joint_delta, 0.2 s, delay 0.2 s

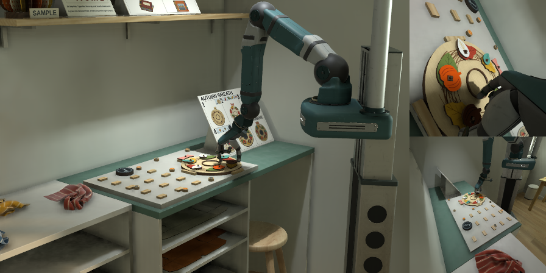R joints 36 52 126 -31 -23, 415 -255 57, -16 -17 -97, 95 -30 -10, 39, tips 15 12 125, 15 89 125, 6 43 74. Torso joints 767. Base. Camera 251 1897 676, 12 -96 -24, -99 -12 0

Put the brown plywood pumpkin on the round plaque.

R500467513522499498t500499500i500493500m500500500 B500500500
